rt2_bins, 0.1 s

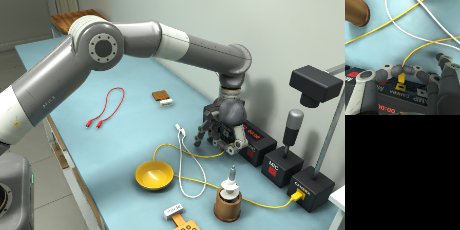R 724 62 41, -10 -21 -97, -32 93 -17, 0, tips 0 -11 158, 30 94 177, 0 9 161, -30 94 176. Base. Camera 317 -575 689, 28 77 -57, 94 -34 0

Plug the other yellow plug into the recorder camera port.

0 129 128 129 128 128 128 255 128 128 128 128 128 128 128 128 128 128 128 128 128 128 128
